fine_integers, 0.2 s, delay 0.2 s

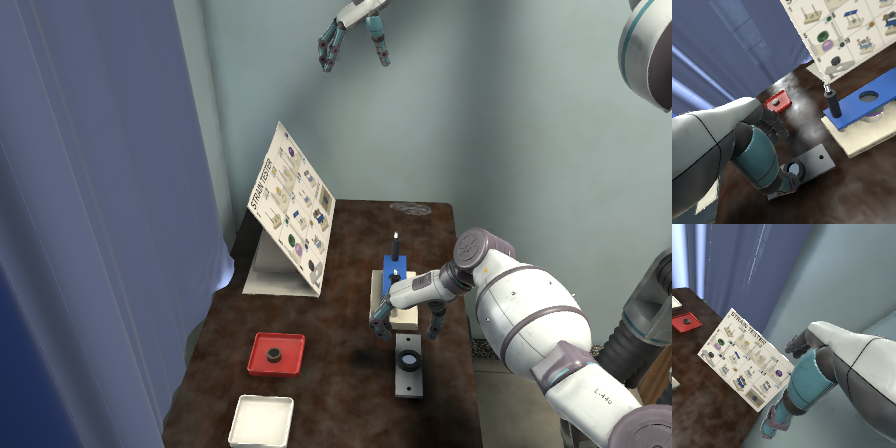R 529 -626 470, 0 0 -100, 100 0 0, 119, tips 21 -14 152, 30 130 154, 6 130 155. L 523 -85 104, 2 -1 -100, -97 25 -2, 68, tips 21 -14 153, 34 -102 155, 9 -102 155. Base. Camera 786 710 976, -12 -80 -59, -99 16 -2
52901,-62574,46988,22174,22201,39,11900,2128,-1356,15191,2995,12957,15361,573,13025,15452,52282,-8547,10441,-19189,24760,-233,6776,2098,-1430,15334,3383,-10244,15473,866,-10248,15473,0,0,0

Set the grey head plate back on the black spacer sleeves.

52879,-62589,46951,22179,22206,15,11900,2124,-1353,15192,2996,12954,15362,572,13022,15453,52433,-6900,8162,-19209,24756,-246,6776,2110,-1473,15345,3382,-10260,15473,864,-10267,15476,1,16,1
